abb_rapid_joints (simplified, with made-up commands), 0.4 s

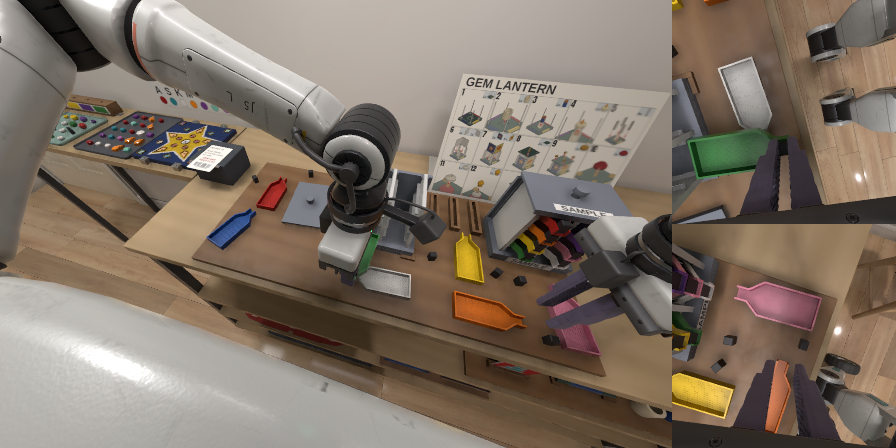R joints 125 62 -125 126 -82 80 138, 363 -279 889, 2 -5 -100, -98 -19 -1, 24. L joints 114 23 -109 121 -75 71 -3, 327 56 886, 0 0 -100, -100 9 0, 11. Torso joints 299. Base. Camera 142 23 1262, 60 19 -78, 31 -95 0
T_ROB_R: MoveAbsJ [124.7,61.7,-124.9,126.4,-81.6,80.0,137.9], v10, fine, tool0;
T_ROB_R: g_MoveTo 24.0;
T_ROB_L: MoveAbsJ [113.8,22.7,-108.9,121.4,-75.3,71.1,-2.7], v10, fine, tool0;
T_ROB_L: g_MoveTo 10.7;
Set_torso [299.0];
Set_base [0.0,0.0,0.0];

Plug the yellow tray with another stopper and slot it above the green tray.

T_ROB_R: MoveAbsJ [116.6,69.2,-125.1,129.2,-91.7,79.9,146.0], v200, fine, tool0;
T_ROB_L: MoveAbsJ [113.9,22.6,-109.0,121.5,-75.4,71.0,-2.4], v10, fine, tool0;
T_ROB_L: g_MoveTo 0.0;
